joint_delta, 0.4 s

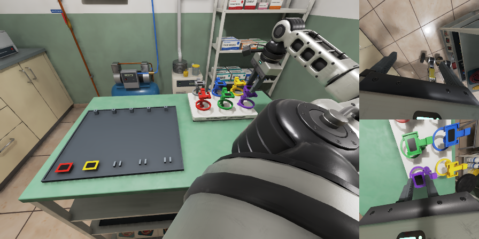R joints 106 125 -82 93 82 -96 -74, 157 -675 1015, 22 -13 -97, 61 -76 24, 30. L joints -30 124 33 98 118 -84 25, 420 358 1068, 0 0 -100, 0 -100 0, 110. Torso joints 401. Base. Head -55 40. Camera 89 -70 1284, 44 -63 -64, -82 -57 0

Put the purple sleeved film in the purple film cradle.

R498496496461495516469470 L500501500500500500500500 B500500500
